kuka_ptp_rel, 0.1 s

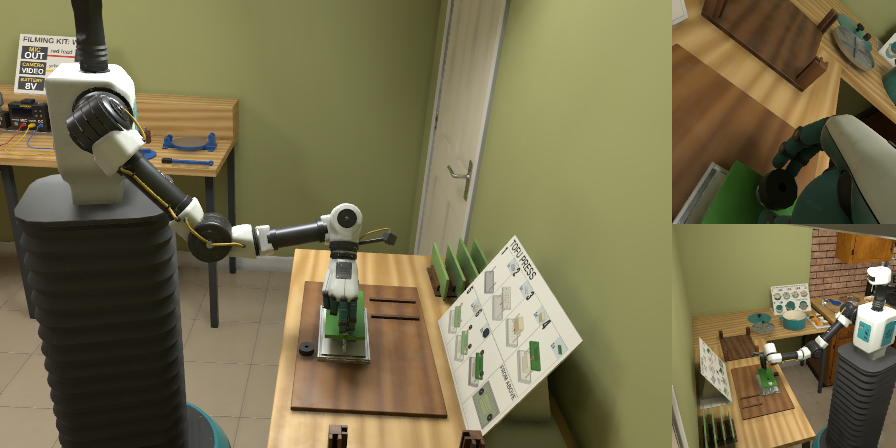R joints 36 11 63 -29 -104 94, 507 -427 111, 1 0 -100, -28 -96 0, 39, tips 15 20 124, 24 74 125, 6 73 125, -10 43 56, -22 41 51. Torso joints 462. Base. Camera 174 -1401 816, 26 87 -42, 96 -26 6

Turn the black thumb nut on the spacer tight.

PTP_REL {A1 -3.70, A2 1.54, A3 6.02, A4 3.63, A5 4.45, A6 -9.95}
GRIP(44.1)
SET_thumb({thumb_x -0.3, thumb_y 1.1, thumb_z 0.0})
SET_ring({ring_x 0.0, ring_y -0.3, ring_z -1.6})
SET_little({little_x -1.1, little_y 0.8, little_z -0.8})
